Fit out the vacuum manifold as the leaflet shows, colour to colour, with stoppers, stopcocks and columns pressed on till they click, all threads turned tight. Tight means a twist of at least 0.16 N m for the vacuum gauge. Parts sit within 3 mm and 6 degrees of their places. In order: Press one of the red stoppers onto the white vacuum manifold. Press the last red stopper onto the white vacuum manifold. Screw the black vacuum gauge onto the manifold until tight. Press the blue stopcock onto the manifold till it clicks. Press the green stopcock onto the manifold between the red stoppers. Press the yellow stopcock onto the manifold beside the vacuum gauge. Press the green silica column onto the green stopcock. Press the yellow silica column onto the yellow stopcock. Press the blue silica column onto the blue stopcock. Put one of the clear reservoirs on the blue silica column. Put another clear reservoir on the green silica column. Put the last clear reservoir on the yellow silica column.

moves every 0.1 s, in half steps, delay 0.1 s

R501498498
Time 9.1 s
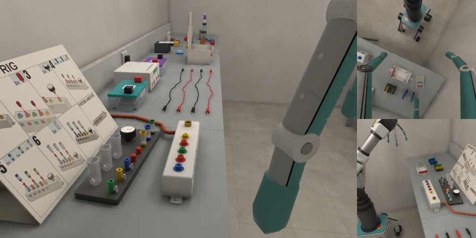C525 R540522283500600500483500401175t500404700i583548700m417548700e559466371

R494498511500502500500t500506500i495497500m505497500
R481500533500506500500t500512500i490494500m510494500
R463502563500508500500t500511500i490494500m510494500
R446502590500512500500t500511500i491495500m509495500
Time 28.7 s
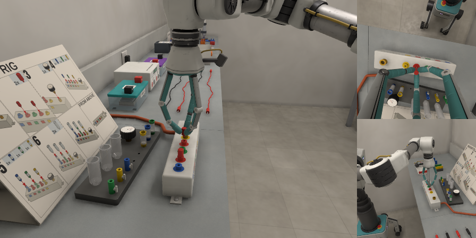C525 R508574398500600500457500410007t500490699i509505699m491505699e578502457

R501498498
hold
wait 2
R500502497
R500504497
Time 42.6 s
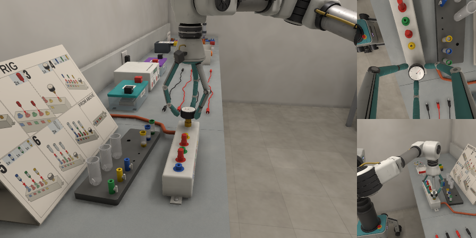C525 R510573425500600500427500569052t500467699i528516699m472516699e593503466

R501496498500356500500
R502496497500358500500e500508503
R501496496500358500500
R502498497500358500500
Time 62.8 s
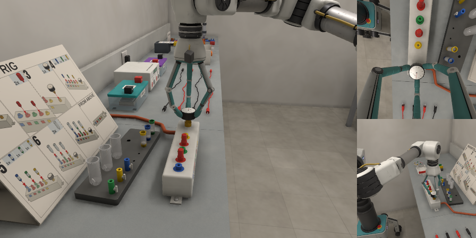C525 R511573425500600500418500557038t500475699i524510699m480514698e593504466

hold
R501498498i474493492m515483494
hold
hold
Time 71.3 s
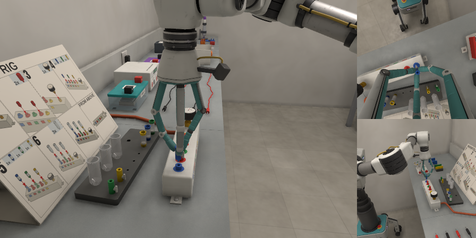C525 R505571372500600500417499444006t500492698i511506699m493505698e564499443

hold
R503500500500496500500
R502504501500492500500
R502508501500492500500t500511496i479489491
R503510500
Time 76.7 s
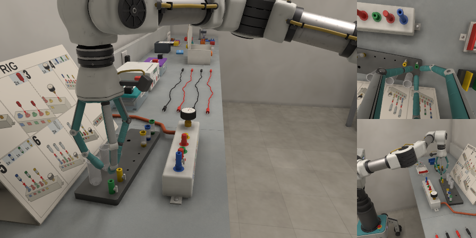C525 R470577363500600500449500414021t500483699i515508699m485508699e545507417

R502546497
R502540497
R501530498
R501520498e497508498
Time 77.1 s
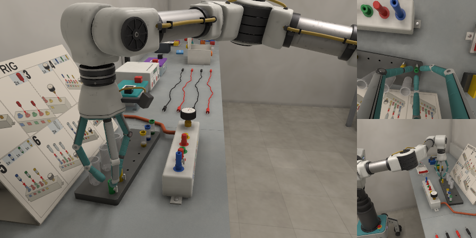C525 R470585363500600500449500414021t500483699i515508699m485508699e545511418

R501512498
hold
hold
hold
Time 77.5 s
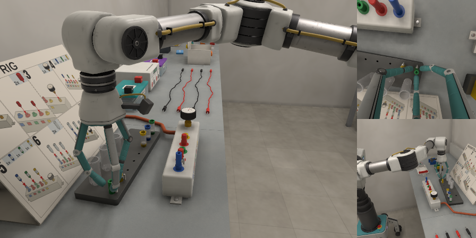C525 R470587363500600500449500414021t500483699i515508699m485508699e544512418

Rt500502500i498499500m502500500
R501500498t500504500i496498500m503498500
R503498500t500504500m503498500
Rt500504500i496498500m503498500
R501494498t500503500m503498500
R502488497t500503499i496498499m504498499
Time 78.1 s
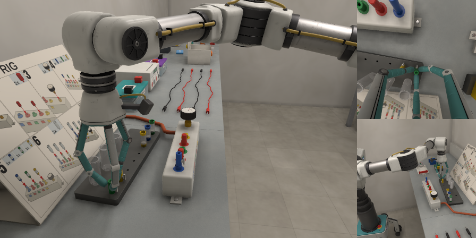C525 R470587363500600500449500414012t500488699i511506699m489506699e545512418

R502478497t500508497i489494496m510494496
R506464499t500512495i485491493m515492493
R515442507
R531426519500498500500m515492494
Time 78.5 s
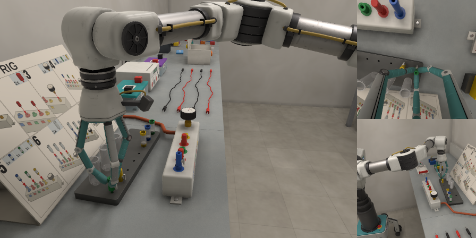C525 R470585363500600500449500414008t500490698i508505699m491505698e545511418

R554420535500496500500t500511496i486490493m514491494
R575424550500494500500e547462573
R591434562500494500500t500512496m514490494e560464589
R602448568501492498500i485490493
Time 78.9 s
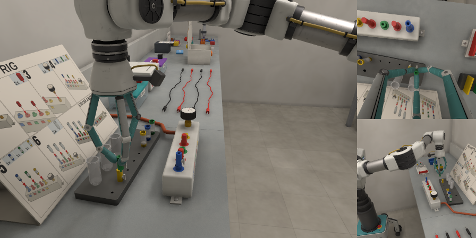C525 R476574368499600500450500413007t500490698i508505698m491505698e549505425

R606464572501492498500i485489493m515490493
R608476573t500513495
R603492572501494498500
R596504566501494498500
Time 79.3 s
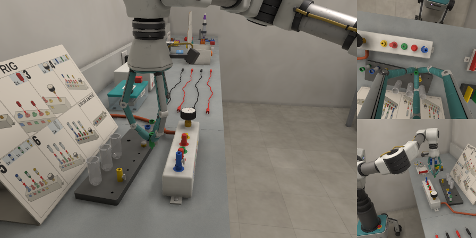C525 R492567379499600500454500411007t500490698i508505698m491505698e561502441

R574520549500494497500e560514563
R552528531500494497500
R527522514
hold
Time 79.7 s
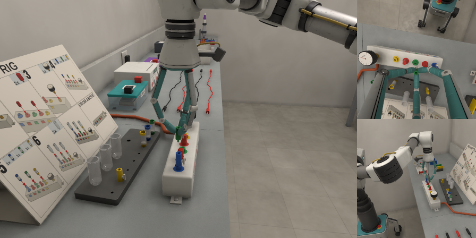C525 R506570389500600500457500410007t500490698i508505698m491505698e572504453

R506504499
Ri486488493
hold
hold
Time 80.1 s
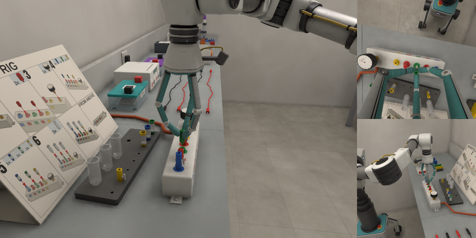C525 R507571389500600500457500409007t500490698i508505698m491505698e572504453

R502500497500502500500
R502504497500504500500
R502508497t500512496i483493493m515489493
R502510497502504501500
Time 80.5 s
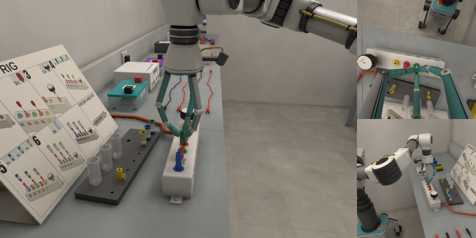C525 R507571389500600500457500410007t500490698i509502698m491506698e572504453

R502510497
R502510497
hold
Ri483494493m515488493
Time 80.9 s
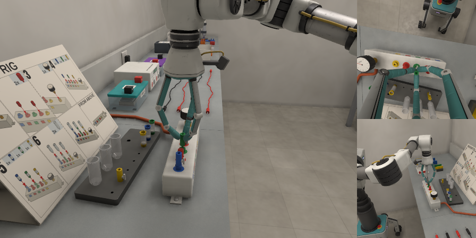C525 R507574389500600501455501411007t500490698i509503698m491505698e572505453

R501500498
hold
R501498498m518490492
hold
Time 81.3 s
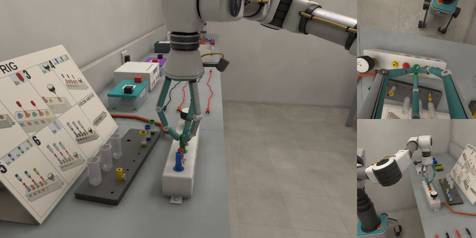C525 R507574389500600501455501411007t500491698i507505698m489503699e572505453

R501498498500498500500
R501498498500488500500m518492492
R501498498500476500500
R502496497500468500500t500511496i486491494m520491492
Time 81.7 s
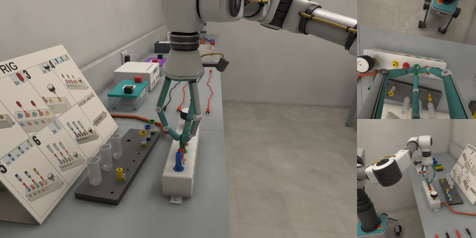C525 R507574389500600501457501410007t500491698i507505698m489504699e572505453

R502496497500466500500
R502498497500474500500
R501498498
hold
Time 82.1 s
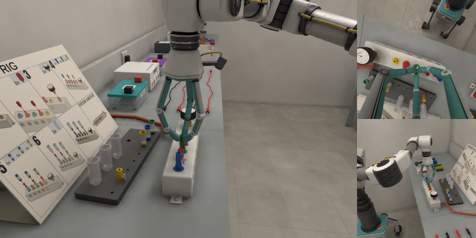C525 R507574389500600500473500404007t500491698i508504698m490505699e572507454

hold
Ri484493493
hold
Rt500513495i481491491m523488489
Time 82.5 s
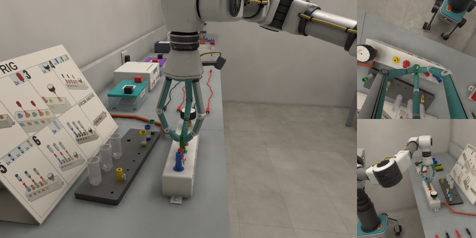C525 R507574389500600500475500403007t500491698i508504698m490505699e572507454

R501500498500506500500t500516494i477488489m527486487
R501504498500510500500t500517494
R501510498500510500500i477488489m528485486
R501514498
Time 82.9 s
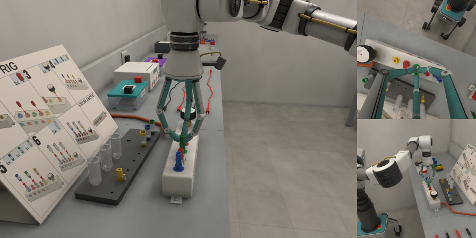C525 R507574389500600500473500404006t500492698i507504698m490505699e572507454

R501516498
R501522498
R501528498i476488489m526486487
R501532498
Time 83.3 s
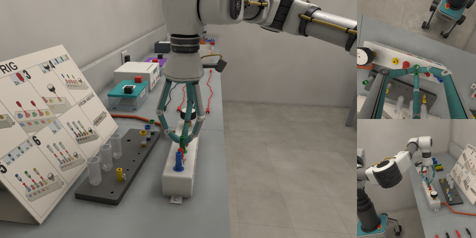C525 R507575389499600500470500405006t500491698i507504698m490505698e572507454

R501538498t500518493i476486489m525486489e499510502
R501540498e499510502
R501528498e500508503
R501516498
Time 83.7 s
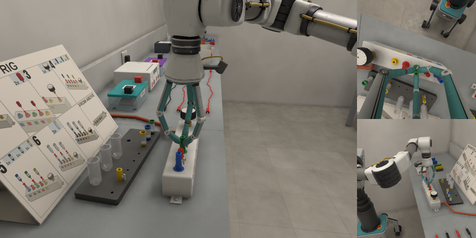C525 R507576389499600500470500405006t500491698i508504697m491504697e572507454

R500514500
R501514498
hold
hold
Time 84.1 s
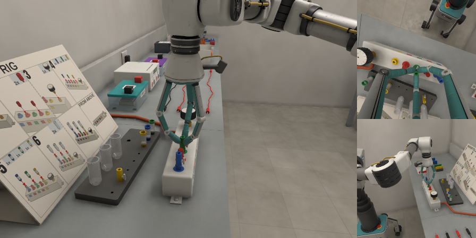C525 R507576389499600500470500405006t500491698i508504697m491504697e572507454

R501514498t500509496i488493495m513493495
R501512498t500501500i500500501m501500500
Rt500499500i501501500m499500500
R501506498t500499500i501501500m499501500
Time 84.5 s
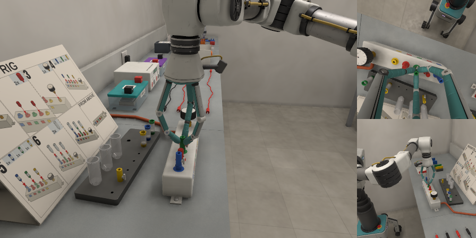C525 R507576389499600500470500405007t500490697i509504698m490505697e572507454

R502478497t500498500i501500499m499501500
R499450494502502501500
R484438488502510501500
R463444478500518500500
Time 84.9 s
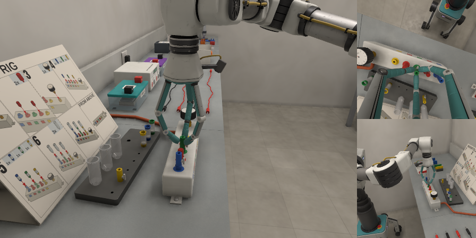C525 R507574389500600500470500405013t500487698i511506698m488506698e572506454

R435460466500528500500t500499500i502501500m499501500
R410476456500534500500t500497501i503502501m498502501e438480430
R396494448500538500500t500497501m498502501
R388508444500540500500t500497501i502502501m498502501
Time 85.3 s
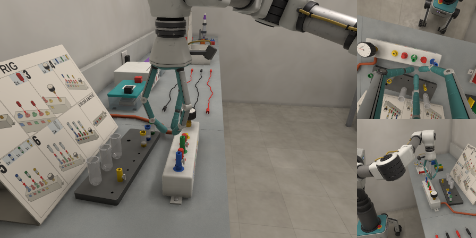C525 R498567385500600500458500409016t500486698i513506698m487507698e566502447

R388522444502540501500
R395530449500540503500i501501501
R413534459500538503500
R438534469500532503500
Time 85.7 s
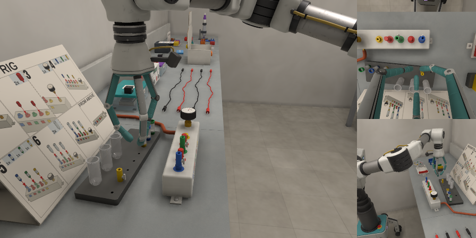C525 R478570376501600500437501422021t500483699i515508699m486508699e552504428

R465524483502522501500
R485514490
hold
R500500497499502502500
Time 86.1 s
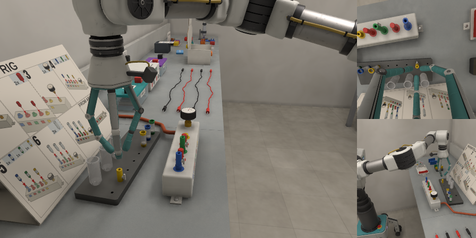C525 R472574374501600501428501430021t500483699i515509699m486509699e549506424

hold
hold
R502514497
R502530497e496512499
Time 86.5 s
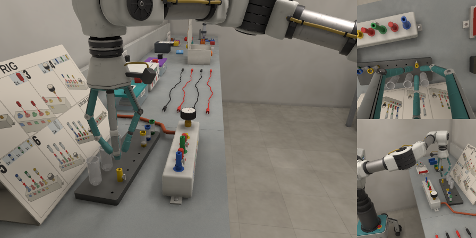C525 R472575374500600500428500431021t500483699i515508699m486509699e549506424

R502546497
R501552498
R502548497
R501540498
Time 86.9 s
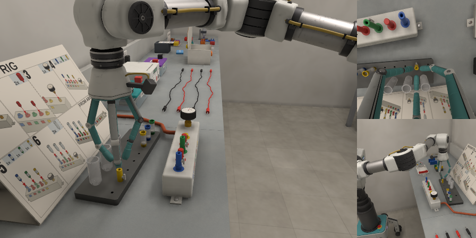C525 R472581373500600500428500431021t500483699i515508699m486509699e549508425

R501528498
R502520497
hold
hold
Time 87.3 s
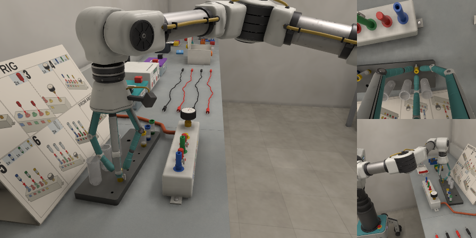C525 R472586373500600500428500431021t500483699i515508699m486509699e548511425

hold
hold
R501500498t500504500i496498500m503498500
hold
Rt500504500i496498500m503498500
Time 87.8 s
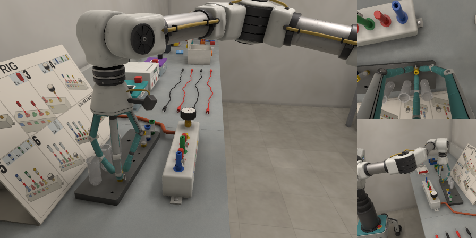C525 R472587373500600500428500431017t500485699i513507699m487508699e548511425

R501496498t500504500i497498500m503498500
R501494498t500501500i498499499m502499500
R503488500t500506498i491495497m508495497
R504476498t500511496i484491494m515492494
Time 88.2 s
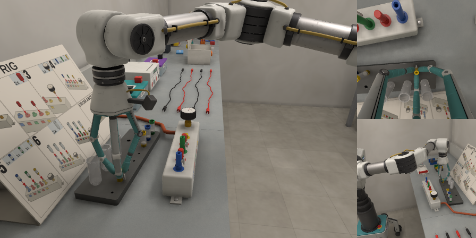C525 R472587373500600500428500431011t500488699i510506699m490506699e548511425

R507462501t500514494i482489492m517490492
R522444515500498500500
R541430532m516492493e532466541
R563426556500496500500t500511496e548462564
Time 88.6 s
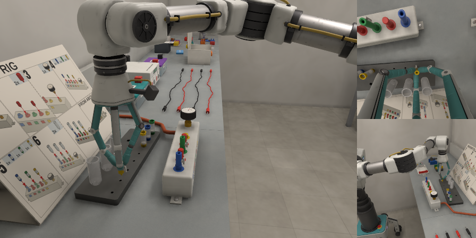C525 R474580375500600500428500430007t500491698i509506699m491504698e550508428

R579428571500494500500e563466581
R592438581500494500500e576478594
R597448587500492500500e582482593
R601460591
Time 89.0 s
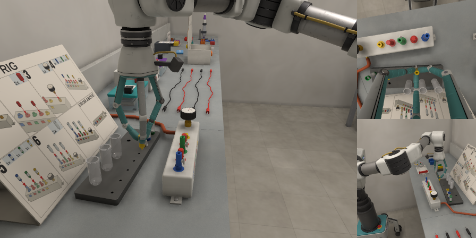C525 R487570388499600500431499428007t500491698i509506699m491504698e562503442

R604470591500494497500i482488491m517493493
R599486587500494497500
R590502580500492497500
R568518559
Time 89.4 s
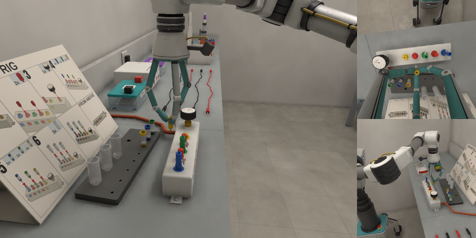C525 R503567402500600499433499426007t500491698i509505699m492505698e577503456

R546528539501494498500
R526524518
R512514507
hold
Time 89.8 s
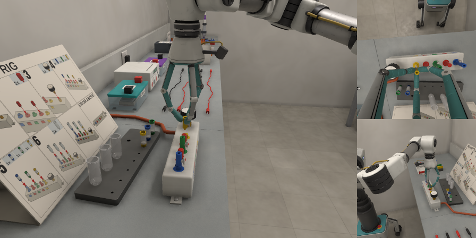C525 R508571407500600500435500424007t500491698i509505699m492505698e582506461

hold
hold
R501502498500510500500
R501504498500520500500e502500501
R501508498500520500500
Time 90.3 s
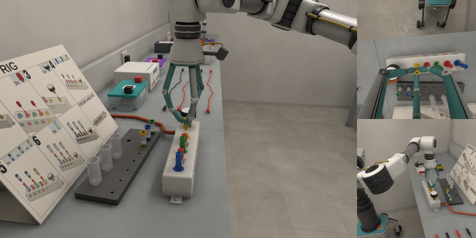C525 R509571408500600500435500424007t500491698i509505699m492505698e583506461

R502508497
R502510497
R502508497
R501506498
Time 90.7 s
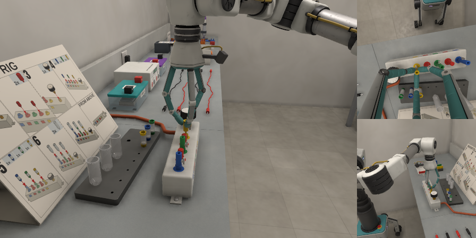C525 R509573407500600500428500430007t500491698i509505699m492505698e583506461

hold
hold
R501492498
R502484497
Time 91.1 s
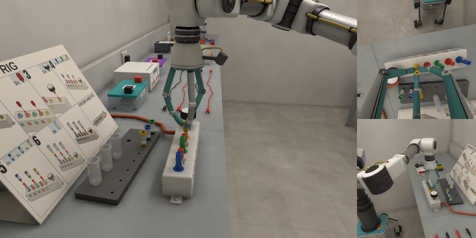C525 R508573407500600500428500430007t500491698i509505699m492505698e583507461

R502484497
R502486497
Rt500510497i480489491
hold
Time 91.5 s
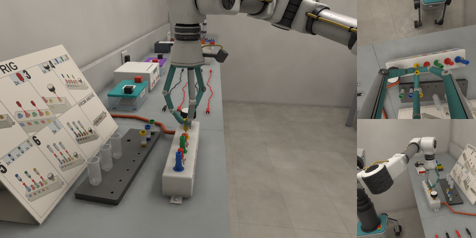C525 R509572407500600500428500430007t500491698i509505699m492505698e583506461

hold
R501500496502506501500
R499504494502510501500
R499510494500510500500
